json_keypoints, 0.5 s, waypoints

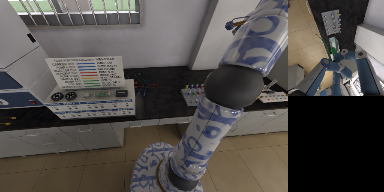R 449 -321 575, 38 -31 -87, 67 -56 49, 13, tips 0 29 101, 7 -2 126, -6 4 128. Base. Head -5 47. Camera 20 143 749, 68 -6 -73, -9 -100 0
{"arm": {"points": [403.6, -283.2, 679.7, 438.4, -311.7, 567.3, 460.2, -329.9, 583.3], "thumb": [0.0, 28.6, 101.1], "index": [7.0, -1.8, 126.2], "middle": [-5.7, 4.2, 127.5]}, "base": [0.0, 0.0, 0.000], "head": [-0.086, 0.821]}

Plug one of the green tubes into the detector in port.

{"arm": {"points": [403.0, -281.8, 680.2, 437.4, -310.1, 567.5, 460.1, -329.0, 584.3], "thumb": [0.0, 28.5, 101.9], "index": [-7.4, -0.4, 114.8], "middle": [8.4, 0.8, 115.7]}, "base": [0.8, -19.9, 0.000]}
